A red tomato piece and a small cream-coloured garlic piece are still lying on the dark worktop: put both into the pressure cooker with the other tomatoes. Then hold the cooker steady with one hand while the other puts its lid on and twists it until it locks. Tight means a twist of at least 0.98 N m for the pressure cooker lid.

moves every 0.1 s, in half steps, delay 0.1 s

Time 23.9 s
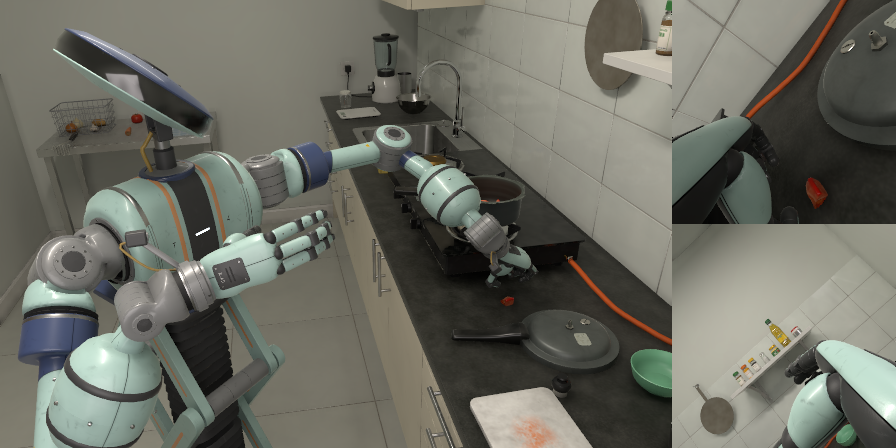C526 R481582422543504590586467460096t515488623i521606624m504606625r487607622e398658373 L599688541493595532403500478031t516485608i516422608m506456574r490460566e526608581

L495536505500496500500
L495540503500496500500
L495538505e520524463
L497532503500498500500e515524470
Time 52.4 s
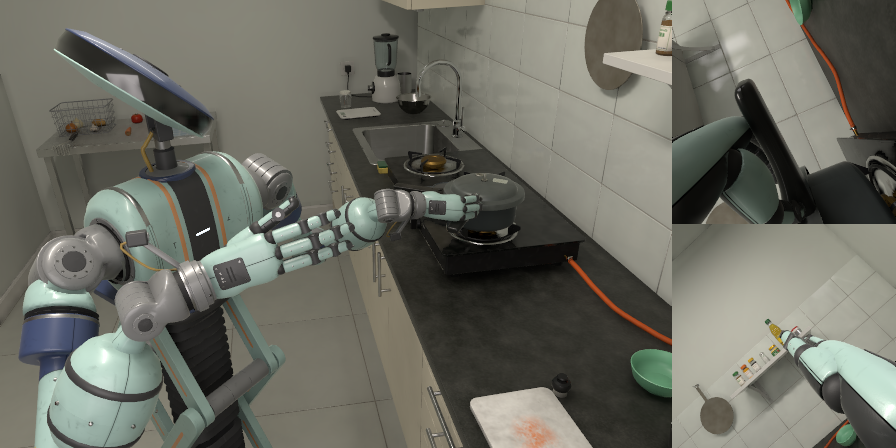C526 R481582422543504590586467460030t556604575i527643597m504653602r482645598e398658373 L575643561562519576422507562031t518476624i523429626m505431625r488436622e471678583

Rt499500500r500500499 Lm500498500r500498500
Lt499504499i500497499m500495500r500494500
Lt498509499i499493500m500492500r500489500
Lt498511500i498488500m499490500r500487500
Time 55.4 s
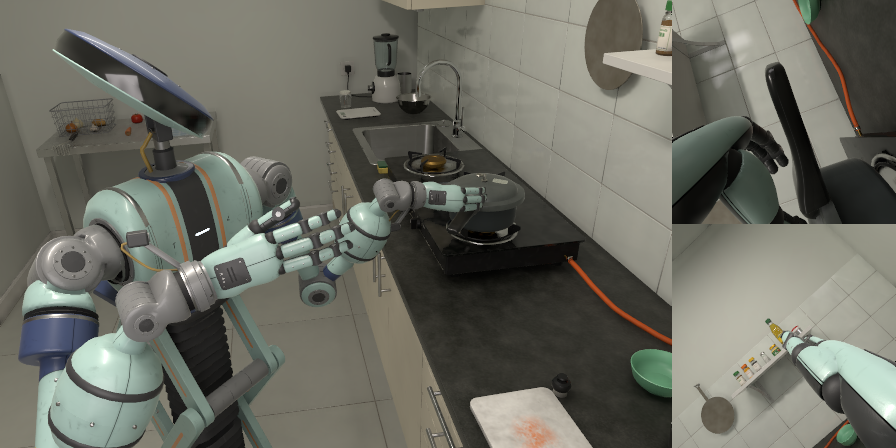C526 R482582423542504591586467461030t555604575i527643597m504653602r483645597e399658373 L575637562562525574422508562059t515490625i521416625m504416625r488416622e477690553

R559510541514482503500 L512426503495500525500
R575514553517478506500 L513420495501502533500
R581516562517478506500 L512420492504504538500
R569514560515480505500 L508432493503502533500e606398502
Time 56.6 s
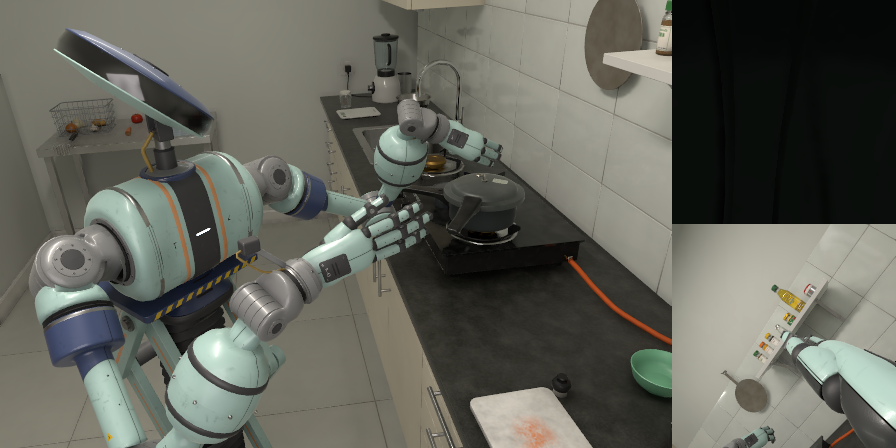C526 R506586442518488598596479479030t555604575i526643597m504653602r482645597e423662387 L580610563549544575424479562059t515490625i521416625m504416625r488416622e516650576

R508502512502498500500 L492494482497504512500e486392573
R510502510502496500500 L496494489498502510500e500428531
R512502511502496502500 L501492496498502508500e505446513
R511502515502498502500 L500488502501502506500e506448511
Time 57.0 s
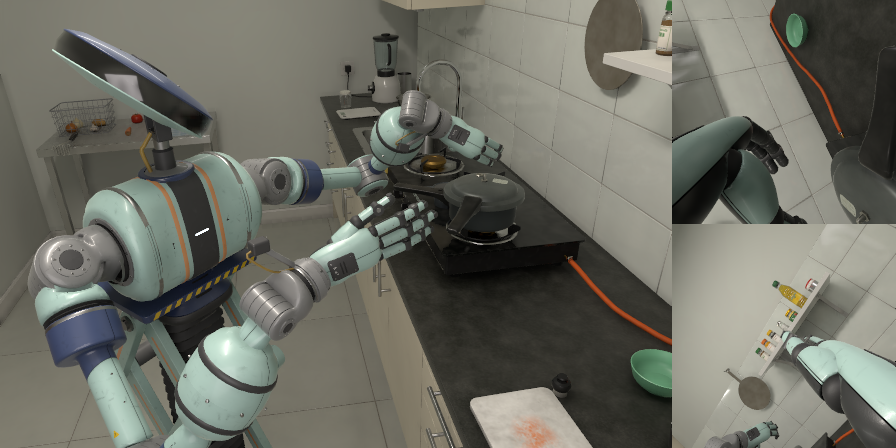C526 R508587444516486598596480481030t555604575i526643597m504653602r483645597e425663389 L579608560547548574427474563059t515490625i521416625m504416625r488416622e512632593

R511504523504496501500 L497482503500502508500
R516504528504494501500e517492506 L498476502502504511500
R520506529503494503500e515484497 L498474502503504513500
R522508529503496503500e515484497 L498478502503504513500
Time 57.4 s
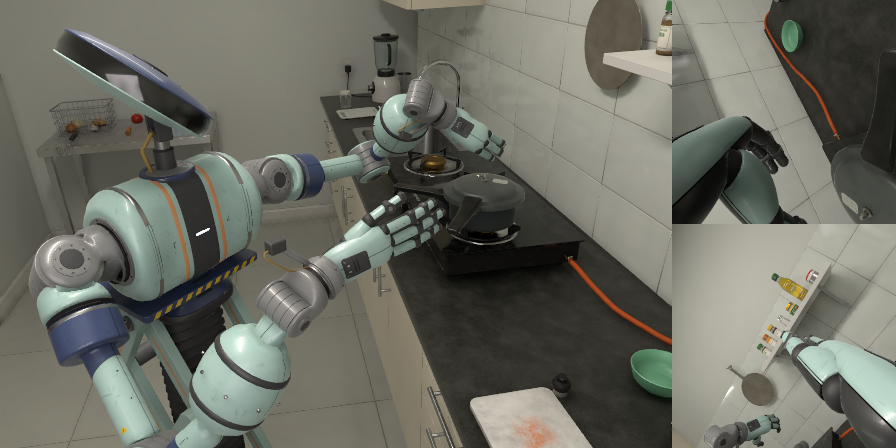C526 R512588448512484598597481485030t555604575i526643597m504653602r483645597e428663391 L580604559544550574430468563059t515490625i521416625m504416625r488416622e513622595

R522510531503496503500e518486502 L497478505503502513500
R526512540501494504500e522482503 L492452509497504512500e433304537
R536520559503490507500e532472505 L490462516499506524500e437312515
R545528577503488507500e544472515 L488468520501510533500e466368487
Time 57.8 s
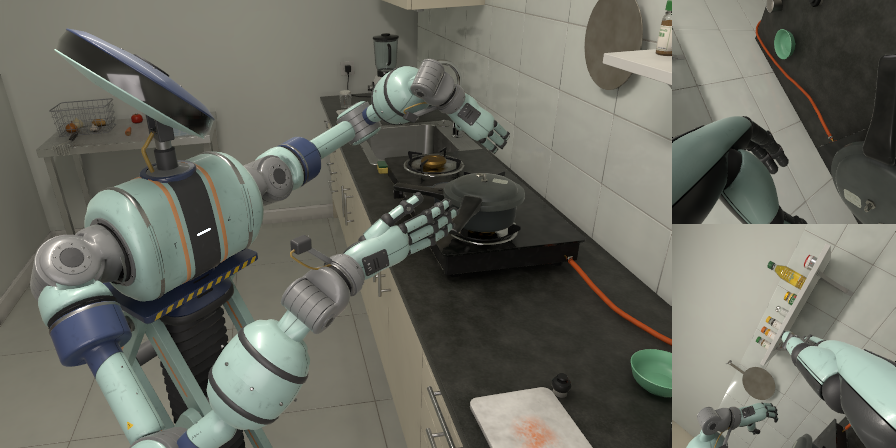C526 R519591456508482598598485489030t555604575i526643597m504653602r483645597e431659390 L581596559540553574435460564059t515490625i521416625m504416625r488416622e507598601

R552538583503490507500e551490540 L488478520501518535500
R554544583500492508500 L483484533497520532500
R548546584498492508500 L471502551494522529500
R536542579496492507500 L461514559493522525500e495526513
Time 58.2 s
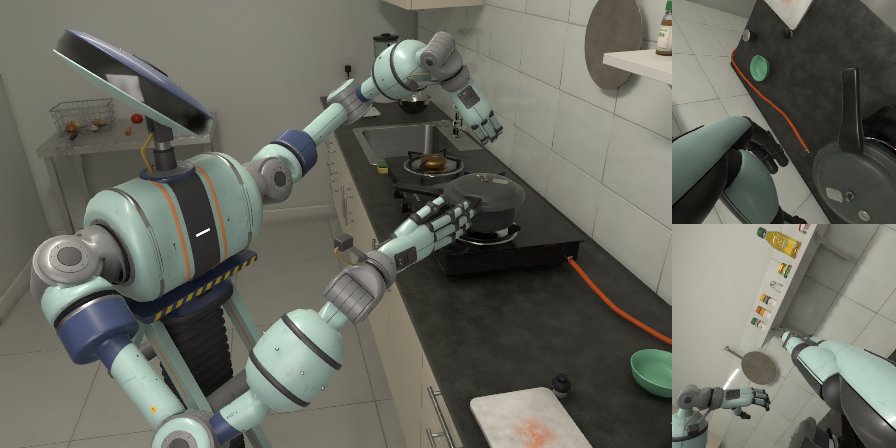C526 R530600473501481598599490497030t555604575i526643597m504653602r482645597e440656396 L578593564534563570456445571059t515490625i521416625m504416625r488416622e501584601

R524534562497496505500 L462522553492518517500e482512517
R517526545497498503500e521494527 L468522542494514509500e474498517
R515526536497498503500e519486514 L470522535496512507500e474494515
R516526540495498503500e521482515 L472526535496512509500e472490515
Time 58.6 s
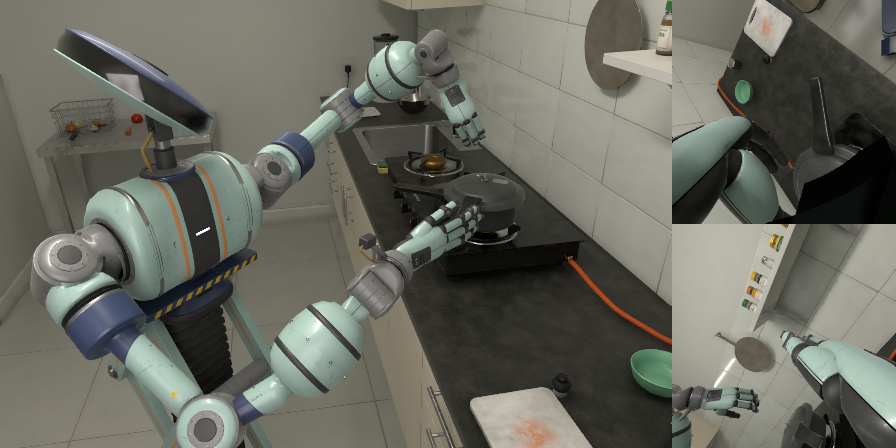C526 R536607485497482598600493502030t555604575i526643597m504653602r483645597e446656405 L572598573536571561472446579059t515490625i521416625m504416625r488416622e497590607

R521536554493498503500e526480522 L470536545492516510500e462492516
R525544565493498505500e531478527 L464542556490520510500e457500519
R525550573491498504500e534476534 L458546561487522512500e459510518
R523552572487498503500e534474540 L456548562487524512500
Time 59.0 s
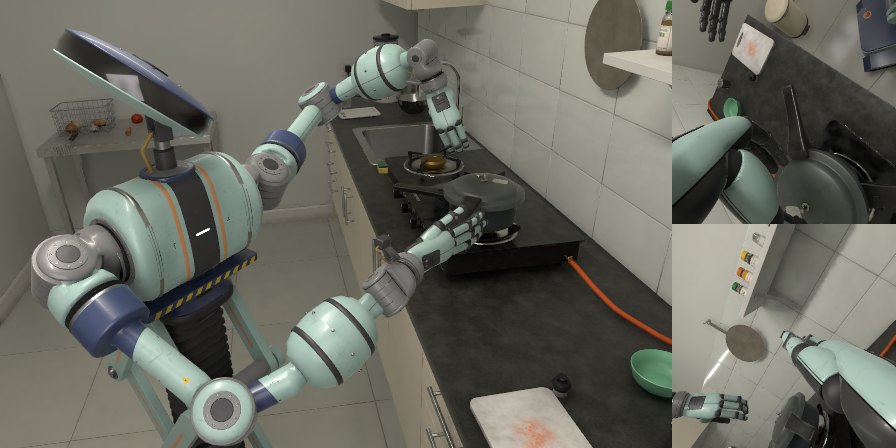C526 R541617497495486599600497504030t555604575i526643597m504653602r482645597e451651407 L565606582537577551487450585059t515490625i521416625m504416625r488416622e482588613

R519554572483498503500e534472542 L458550565487524512500
R516558571481500502500e534470542 L458552565487524514500
R512560570480502500500e530472541 L458552565487524514500
R508556569478502499500e525478544 L458552565487524514500
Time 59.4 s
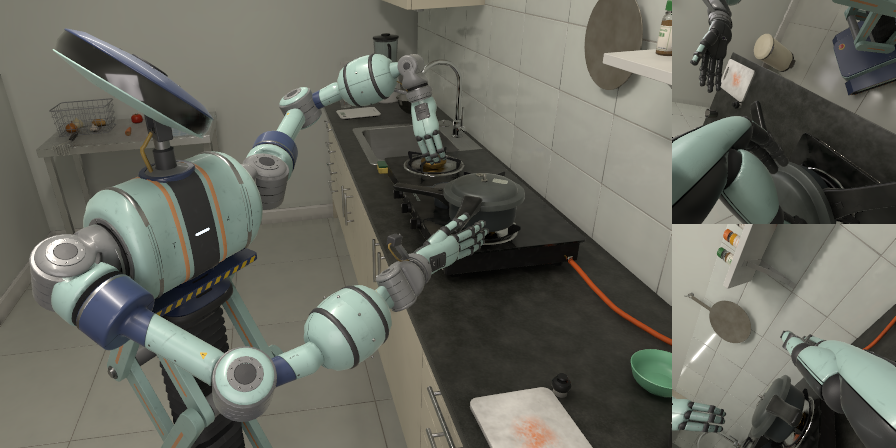C526 R546630512494498600600499506030t555604575i526643597m504653602r482645597e458643414 L556618595537585536508458591059t515490625i521416625m504416625r488416622e468591618

R502550568478502497500 L457552567487524514500
R498542565482500498500 L459552567487524514500
R496530558486500499500 L460550565489524512500
R495520552 L462550561489522512500
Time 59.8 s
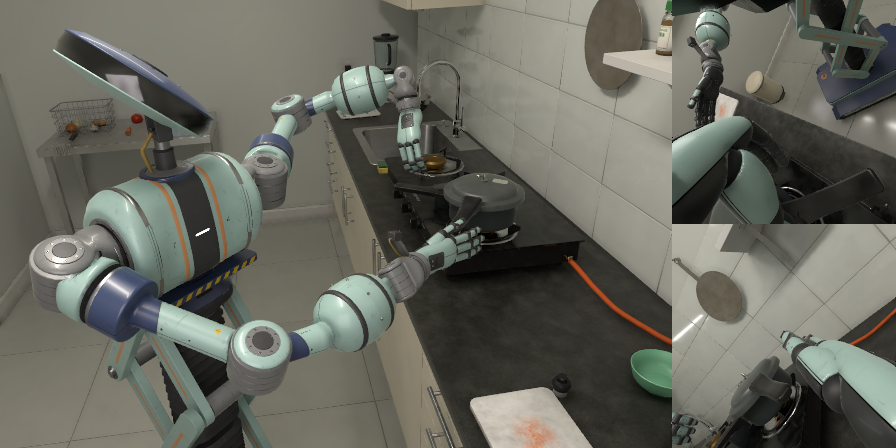C526 R547642527494512599600498506030t555604575i526643597m504653602r482645597e463638423 L547630608534592520528470591059t515490625i521416625m504416625r488416622e462596619

R495510544496502499500 L469540549490518510500
R492504537 L476528536494514509500
R493498521 L486514519
R494496509 L494504507500502502500
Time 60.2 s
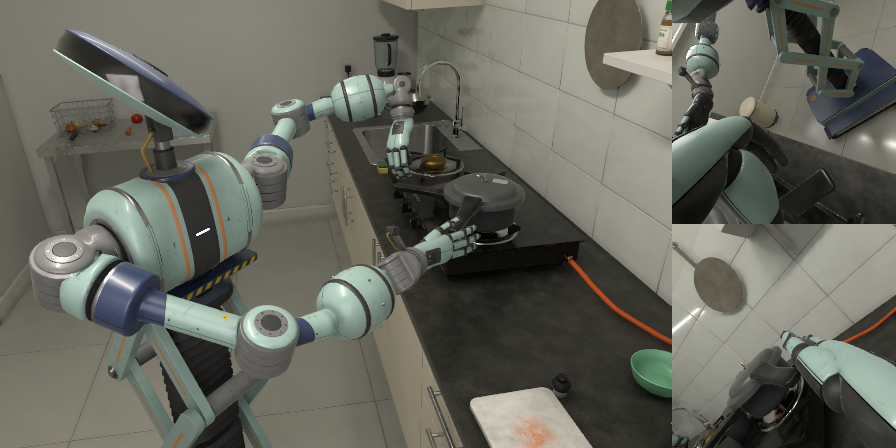C526 R547645535494514599600498506030t555604575i526643597m504653602r483645597e465636430 L541638617529595510541478589059t515490625i521416625m504416625r488416622e461599620

hold
R494494501
hold
hold
R493494503
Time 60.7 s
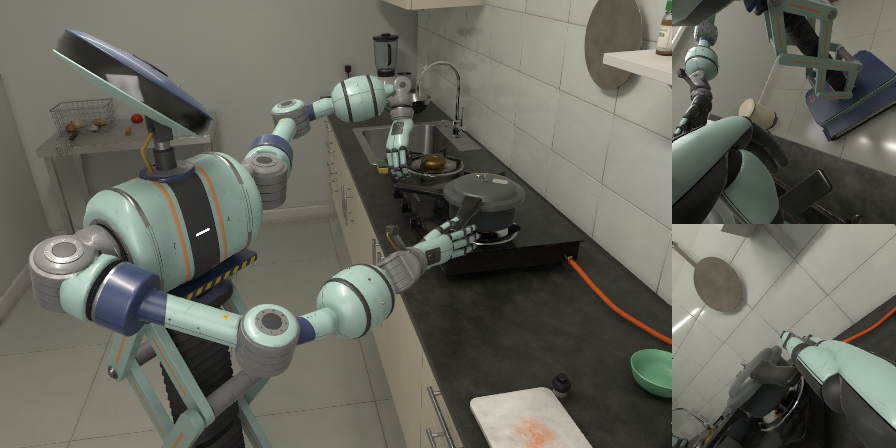C526 R547645536494514599600498506030t555604575i526643597m504653602r483645597e465636431 L541638617529595510541478588059t515490625i521416625m504416625r488416622e461599620

R491492502 L500502502
hold
R493494503
hold
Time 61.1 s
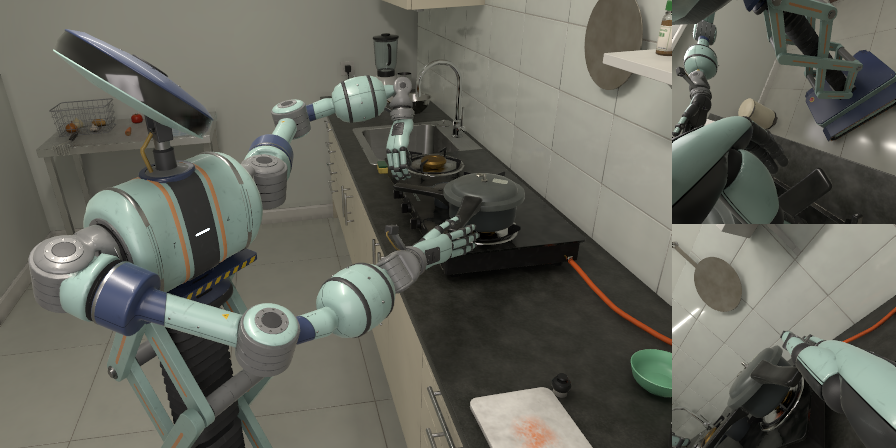C526 R547645536494514599600498506030t555604575i526643597m504653602r482645597e466635430 L541639617529595510541478588059t515490625i521416625m504416625r488416622e461599620

hold
R491492506502500500500 L498510502496500501500t500498500i500503500m500503500r500503500
R486490509506500501500 L500524502491502504500t500496500i500505500m500505500r500505500
R483490511507498504500 L501534504489502506500i500505500m500505500
R485490511505498503500 L501538504489502506500t500496500
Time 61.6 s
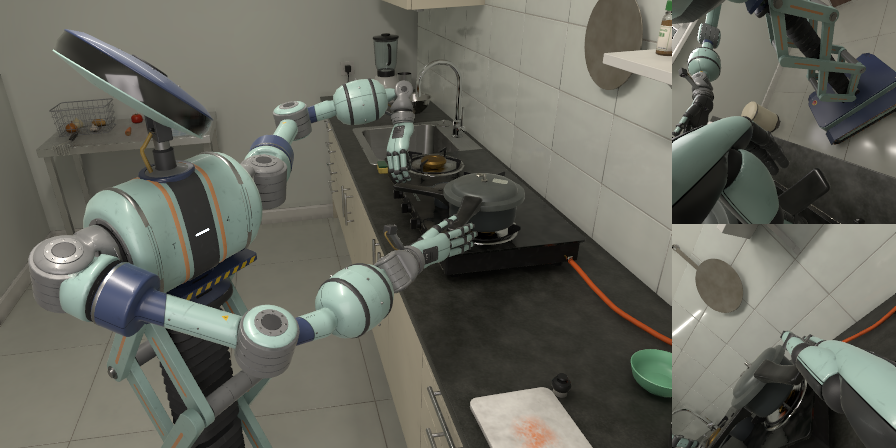C526 R545644537494511599600499506030t555604575i526643597m504653602r482645597e465636431 L541642617527596505542483589053t515488625i521420625m504420625r488420622e462600620

R485490511505500503500 L500536502491502504500t500496500i500503500
R483490511507500504500 L498532502t501485498i500509499m500505499
R484488509507498504500 L498526502498500502500t500499500i500501500m500501500
R486490509505498503500 L498520502i500498500m500499500
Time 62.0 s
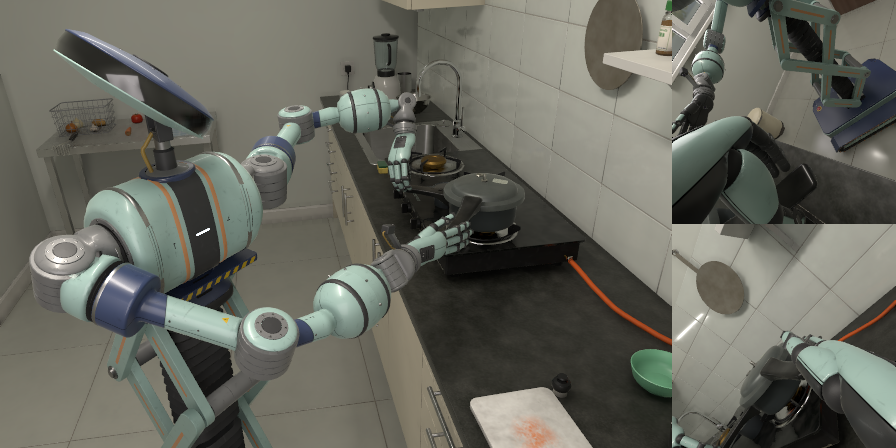C526 R544642538493506600600502507030t555604575i526643597m504653602r482645597e465638431 L541650617525597500544489589038t516478624i521427625m504424625r488421622e464603620

R490492508 L498512502
R493494505 Lm500499500
hold
hold
hold
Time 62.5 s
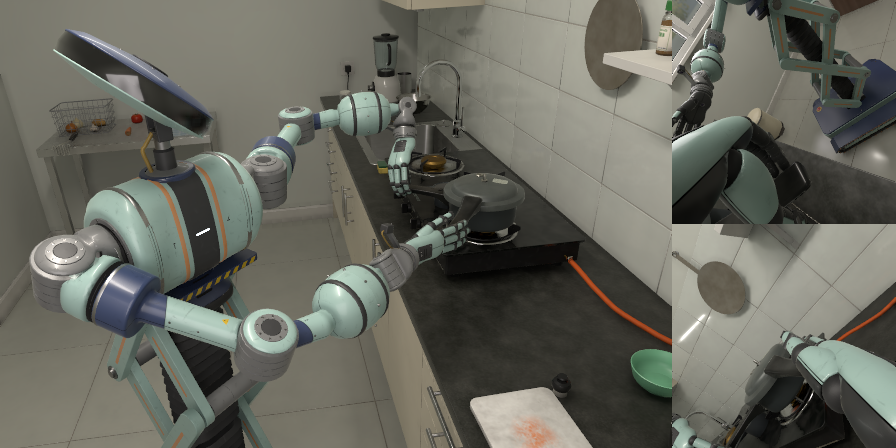C526 R543642539492504600600503508030t555604575i526643597m504653602r482645597e465639431 L541652617524597499544490589046t515484625i521423625m504422625r488421622e465604620

hold
Lt500496500i500503500m500503500r500504500
Lt500492500i500506500m500507500r500507500
Lt500489500i500509500m500510500r500510500
Lt500488500i500511500m500511500r500511500
